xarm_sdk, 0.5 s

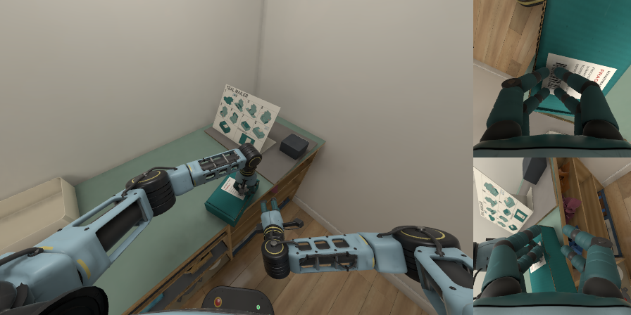R 421 -99 125, 86 -8 -50, -49 -37 -79, 30, tips 19 -23 131, 19 23 131, -19 23 131, -19 -23 131. L 513 6 87, 2 4 -100, 20 98 4, 6, tips 19 11 131, 19 -11 131, -19 -11 131, -19 11 131. Base. Camera 134 6 693, 68 6 -73, 9 -100 0
right.set_servo_cartesian([420.5, -99.5, 124.9, -122.4, -21.0, -82.2])
right.set_gripper_position(229)
right.move_thumb(18.7, -23.2, 130.8)
right.move_index(18.6, 23.1, 131.1)
right.move_middle(-18.6, 22.8, 131.1)
right.move_ring(-18.6, -22.6, 130.7)
left.set_servo_cartesian([512.5, 6.5, 86.8, 177.7, 0.7, 168.5])
left.set_gripper_position(44)
left.move_thumb(19.0, 10.6, 131.3)
left.move_index(18.6, -11.4, 131.1)
left.move_middle(-18.6, -11.3, 131.1)
left.move_ring(-18.6, 10.8, 131.4)
base.move(0.0, 0.0, 0.0)

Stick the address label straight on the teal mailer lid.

right.set_servo_cartesian([420.5, -99.2, 125.0, -122.4, -21.0, -82.2])
right.set_gripper_position(228)
right.move_thumb(18.7, -22.7, 130.7)
right.move_index(18.6, 22.4, 131.0)
right.move_middle(-18.6, 22.4, 131.1)
right.move_ring(-18.6, -22.2, 130.7)
left.set_servo_cartesian([499.3, 14.0, 77.2, 177.9, 0.4, 168.5])
left.set_gripper_position(49)
left.move_thumb(18.0, 11.5, 131.3)
left.move_index(18.6, -11.6, 131.5)
left.move_middle(-18.6, -11.9, 131.0)
left.move_ring(-18.6, 10.8, 131.5)
base.move(0.0, 0.1, 0.0)
